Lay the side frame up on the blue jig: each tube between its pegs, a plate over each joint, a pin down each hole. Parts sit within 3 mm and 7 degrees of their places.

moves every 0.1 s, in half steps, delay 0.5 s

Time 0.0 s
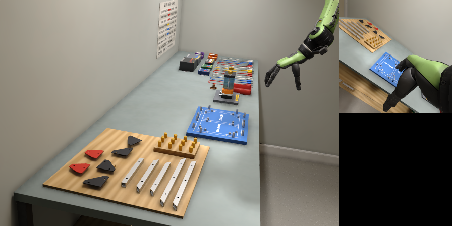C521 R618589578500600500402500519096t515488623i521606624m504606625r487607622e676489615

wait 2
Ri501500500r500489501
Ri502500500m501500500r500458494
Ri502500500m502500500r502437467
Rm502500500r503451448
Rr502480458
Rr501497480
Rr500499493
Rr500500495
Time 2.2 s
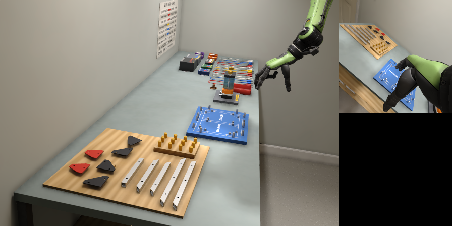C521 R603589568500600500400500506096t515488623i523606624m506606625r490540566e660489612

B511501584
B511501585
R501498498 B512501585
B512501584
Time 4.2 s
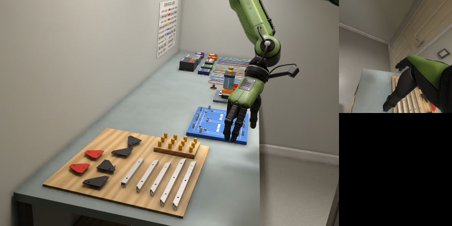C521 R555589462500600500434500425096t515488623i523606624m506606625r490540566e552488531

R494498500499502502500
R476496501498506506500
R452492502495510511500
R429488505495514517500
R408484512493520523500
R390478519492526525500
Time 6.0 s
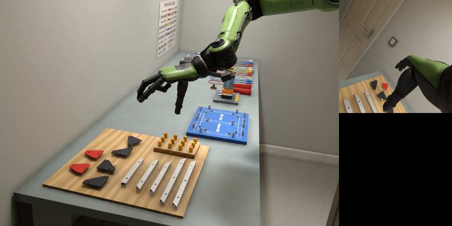C521 R497582484461592502410462478096t515488623i523606624m506606625r490540566e568517550

R511568485492520482500
R514562476494516482500
R516552472496512483500
R516542472497508486500
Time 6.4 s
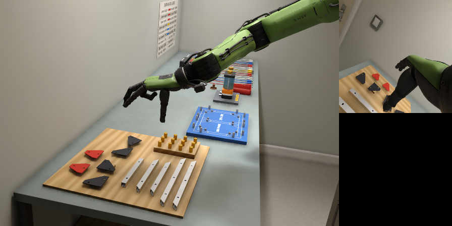C521 R488594494466594509406466508096t515488623i523606624m506606625r490540566e575540543

R514528478498504490500
R508516486498502495500
hold
hold
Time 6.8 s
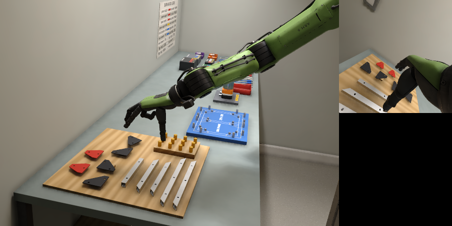C521 R490608492481598509405479525096t515488623i523606624m506606625r490540566e578554530

hold
R500516500498500499500t500508501i500489501m500492500
R500532500497500497500t500512501i500485501m500488500
R500552500496498494500t500513501i500487500m500488500
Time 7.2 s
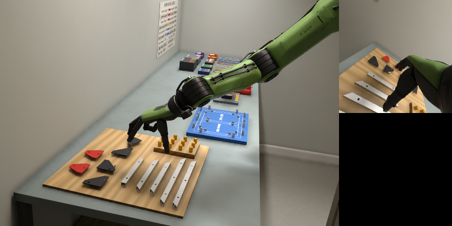C521 R493615487489599508405487529096t515488623i523606624m506606625r490540566e579559523

R498562499496496494500t500512500i501489500m500488500
R500560500495498496500t500513500i501488500m500488500
R500546500495498496500t500512500i500488500m500488500
R500530500t500512500i500488500m500488500
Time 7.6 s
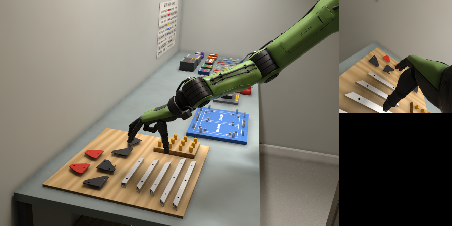C521 R493616487489599507405488529096t515490624i523602625m506604625r490540566e579559523

R502518501t500510500i500488500m500488500
Rt500509500i500488500m500488500
Rt500509500i500495500m500488500
R500500500t500509500i500496500m500495500
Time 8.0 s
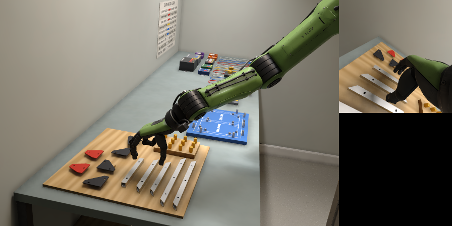C521 R493628487493600504404493528064t515507624i524584625m506587625r490540566e580562517

R500500500500500500500t500504500m500496500
Rt500504500
Rt500504499i499497499m500496499
Rt500502500i500499500m500499500
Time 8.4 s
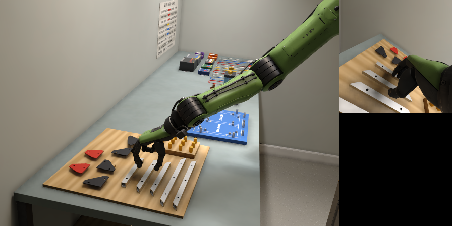C521 R493633487495600502404494527035t515520624i524568626m506572625r490540566e580563515

hold
R500502500i500501500
R500512500498500499500
R499524497
